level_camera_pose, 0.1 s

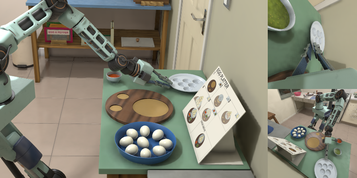R 190 788 1525, 82 48 32, 45 -88 17, 10. Camera 819, 2 48 88, 100 -5 0
R548697631582548532545412517010

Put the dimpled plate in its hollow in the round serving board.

R549698632582548531545412518010
